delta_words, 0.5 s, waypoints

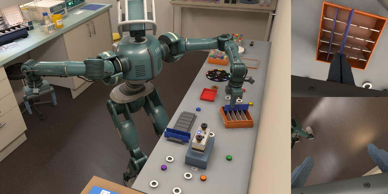R -533 723 1053, 0 100 0, -82 0 -57, 110. L 414 825 1144, -1 100 1, 0 1 -100, 1. Base. Camera 915, -3 55 84, 100 5 0

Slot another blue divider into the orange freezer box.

L right 1 down 13 near 1 tipnear 1 close 1 B500500500
